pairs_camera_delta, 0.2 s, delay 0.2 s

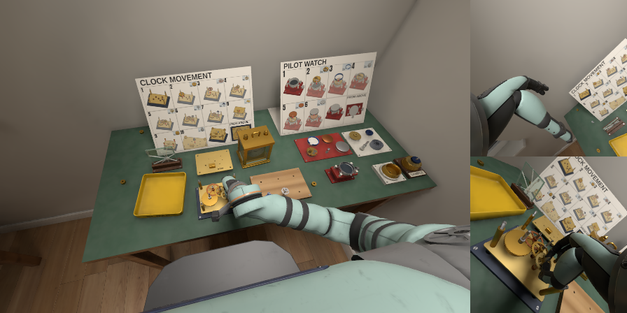R -26 124 633, -8 55 83, -28 -81 51, 1, tips 14 29 90, 16 46 92, 6 37 56. L -300 -283 306, 0 58 81, 21 80 -57, 81, tips 13 10 103, 18 -89 104, 3 -90 105. Base. Head -12 53. Camera 651, 0 -58 -81

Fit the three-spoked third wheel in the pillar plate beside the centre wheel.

R: position x=+0 y=+0 z=+0 grip=+6 thumb thumb_x=+0 thumb_y=-5 thumb_z=+0 index index_x=+0 index_y=+5 index_z=+0 middle middle_x=+0 middle_y=+0 middle_z=-1 | L: position x=+0 y=+0 z=+0 | base forward=+0 left=+0 turn_left=+0.0
